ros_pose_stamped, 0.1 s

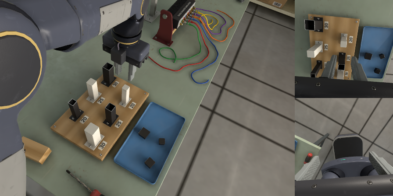R 375 41 360, 0 0 -100, 0 -100 0, 110. L 262 642 189, 0 0 -100, 83 -55 0, 32. Camera 241 248 626, 15 56 -81, 99 -9 12
right_pose: {position: {x: 0.3748, y: 0.0406, z: 0.3595}, orientation: {x: 1.000, y: 0.000, z: -0.001, w: 0.001}}
right_gripper: {position: 0.1100}
left_pose: {position: {x: 0.2618, y: 0.6416, z: 0.1887}, orientation: {x: -0.881, y: -0.472, z: -0.001, w: 0.002}}
left_gripper: {position: 0.0319}

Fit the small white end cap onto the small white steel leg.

right_pose: {position: {x: 0.3748, y: 0.0404, z: 0.3595}, orientation: {x: 1.000, y: 0.000, z: -0.001, w: 0.000}}
left_pose: {position: {x: 0.2536, y: 0.6234, z: 0.2214}, orientation: {x: -0.881, y: -0.472, z: 0.001, w: 0.000}}
